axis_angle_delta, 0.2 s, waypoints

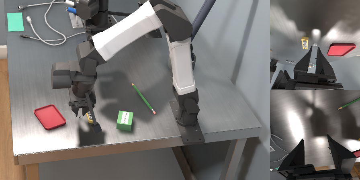R 269 1 102, -3 0 -100, -5 100 0, 75. L 397 272 24, 8 -50 -86, 99 12 2, 18. Camera 492 1324 939, -19 -77 -61, -98 17 9

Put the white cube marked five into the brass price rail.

right position: 0.0 0.0 0.0
left position: 0.0 0.0 -0.1; rotation: -0.05 0.97 -0.22 0.2
